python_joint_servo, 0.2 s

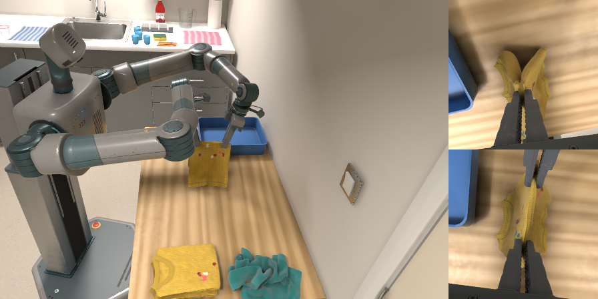R joints 101 -6 -88 101 -95 90 97, 484 186 970, 25 5 -97, 19 -98 0, 6. L joints 106 36 -103 89 -64 93 -117, 598 206 970, -25 -5 -97, 19 -98 0, 6. Torso joints 631. Base. Camera 704 -914 1798, -7 79 -61, 98 16 8
right.servo_j([1.758, -0.113, -1.541, 1.765, -1.650, 1.576, 1.692])
right.gripper.move(0.006)
left.servo_j([1.841, 0.621, -1.796, 1.559, -1.122, 1.626, -2.047])
left.gripper.move(0.006)
torso.move(0.631)
base.move(0.000, 0.000, 0.000)

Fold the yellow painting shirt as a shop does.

right.servo_j([1.786, -0.139, -1.513, 1.728, -1.622, 1.593, 1.681])
right.gripper.move(0.005)
left.servo_j([1.868, 0.641, -1.785, 1.556, -1.106, 1.665, -2.059])
left.gripper.move(0.005)
